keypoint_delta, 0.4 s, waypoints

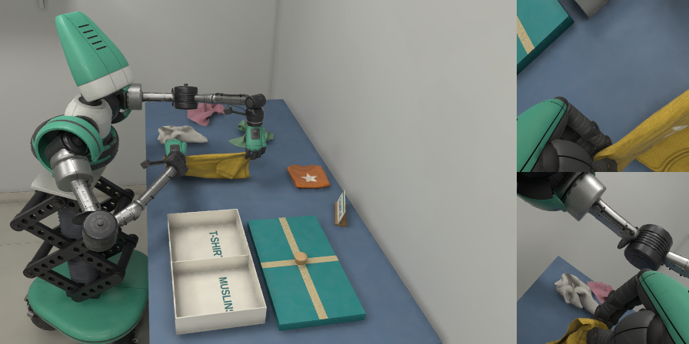R -269 868 1492, -12 77 62, -15 -63 76, 0, tips 18 40 125, 22 55 126, 7 53 127, -13 47 122, -28 49 110. L 19 872 1548, -9 89 45, -17 -46 87, 0, tips 15 -40 124, 22 -53 126, 3 -48 126, -13 -47 121, -27 -49 109. Base. Camera 990, 4 52 85, 100 -7 0

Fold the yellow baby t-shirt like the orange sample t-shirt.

R503522482501503496501503497t503543475i497476488m497485492r500500500l500500500 L502522483501504494501503494t506460477i497525487m503513493r500500500l500500500 B500500500
